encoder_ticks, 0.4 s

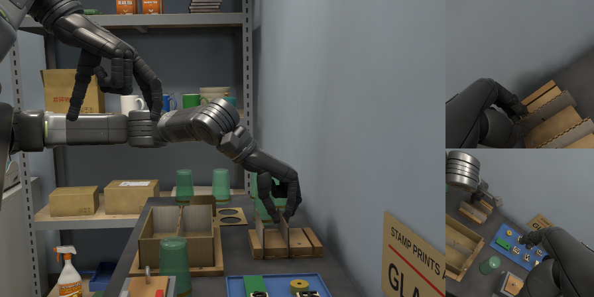R joints 124 41 -57 120 90 -115 75, 411 -151 277, 0 0 -100, 100 0 0, 96, tips 15 -12 123, 23 106 124, 6 106 125, -10 40 66, -21 39 60. L joints 100 17 -80 78 48 -78 63, 680 32 55, 9 1 -100, -100 -1 -9, 0, tips 15 -39 124, 25 -52 126, 6 -53 125, -10 -40 65, -21 -39 58. Torso joints 147. Base. Camera 551 -802 328, 2 99 -16, 100 -3 -2
3459,2515,1397,3409,3076,739,2905,96,15,-12,123,23,106,124,6,106,125,-10,40,66,-21,39,60,3184,2236,1135,2935,2596,1162,2760,0,15,-39,124,25,-52,126,6,-53,125,-10,-40,65,-21,-39,58,147,0,0,2048

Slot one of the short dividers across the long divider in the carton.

3459,2515,1397,3409,3076,739,2906,96,15,-12,123,23,106,124,5,106,125,-10,40,67,-21,39,60,3217,2245,1170,2934,2647,1157,2678,0,17,-56,118,21,-42,122,5,-47,121,-10,-40,61,-21,-39,55,147,0,0,2048
